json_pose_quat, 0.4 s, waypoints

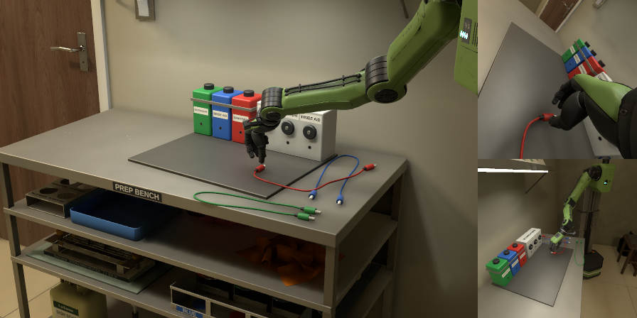R 422 -637 59, -11 -15 -98, 37 -92 10, 25, tips 15 27 124, 24 68 126, 6 66 125, -10 40 66. Base. Camera 551 985 654, -4 -94 -35, -100 5 0
{"arm": {"position": [0.422, -0.637, 0.059], "rotation": [0.062, 0.979, 0.184, -0.070], "gripper": 0.025, "thumb": [0.015, 0.027, 0.124], "index": [0.024, 0.068, 0.126], "middle": [0.006, 0.066, 0.125], "ring": [-0.010, 0.040, 0.066]}, "base": [0.000, 0.000, 0.000]}

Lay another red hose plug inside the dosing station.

{"arm": {"position": [0.395, -0.644, 0.081], "rotation": [0.132, 0.931, 0.338, 0.048], "gripper": 0.024, "thumb": [0.015, 0.028, 0.124], "index": [0.023, 0.066, 0.125], "ring": [-0.010, 0.040, 0.065]}, "base": [0.000, 0.000, -0.001]}
